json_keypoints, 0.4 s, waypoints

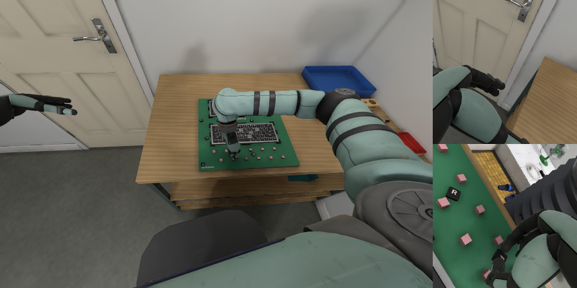R 387 -160 854, 16 4 -99, -98 -7 -16, 5, tips 15 26 91, 16 49 92, 5 38 54. L 466 241 1102, 27 -78 -57, -79 -52 33, 81, tips 13 10 103, 18 -89 104, 3 -89 105. Camera 128 -19 1360, 51 -16 -84, -26 -97 3
{"right": {"points": [368.7, -164.8, 972.4, 399.8, -159.2, 855.9, 375.0, -161.0, 851.9], "thumb": [14.9, 25.8, 90.7], "index": [15.6, 49.4, 91.8], "middle": [5.4, 37.6, 54.4]}, "left": {"points": [432.8, 334.3, 1169.9, 425.7, 215.1, 1118.3, 505.3, 267.0, 1085.4], "thumb": [12.7, 10.3, 103.3], "index": [17.8, -89.0, 104.3], "middle": [3.4, -89.5, 105.3]}}

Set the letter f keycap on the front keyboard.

{"right": {"points": [389.2, -186.8, 970.8, 432.7, -186.9, 858.5, 417.5, -174.5, 854.4], "thumb": [15.0, 29.4, 89.1], "index": [16.1, 45.8, 90.2], "middle": [5.4, 37.6, 54.3]}, "left": {"points": [432.3, 333.8, 1170.2, 425.3, 214.6, 1118.5, 504.9, 266.7, 1085.7]}}
